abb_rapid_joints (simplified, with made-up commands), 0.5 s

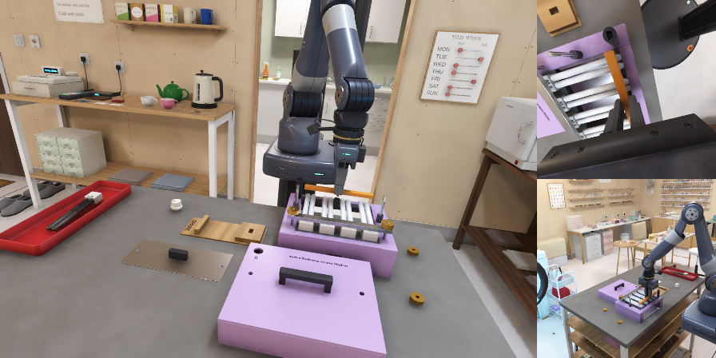R joints -23 29 108 0 43 113, 390 139 987, 0 0 -100, -100 -1 0, 13. Torso joints 591. Base. Camera 1094 84 1290, -91 -16 -39, -20 98 6
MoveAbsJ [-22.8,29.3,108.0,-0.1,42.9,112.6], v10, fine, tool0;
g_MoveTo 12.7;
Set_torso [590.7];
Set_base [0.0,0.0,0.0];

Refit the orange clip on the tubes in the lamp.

MoveAbsJ [-22.9,31.2,108.4,-0.1,40.6,112.7], v30, fine, tool0;
g_MoveTo 6.4;
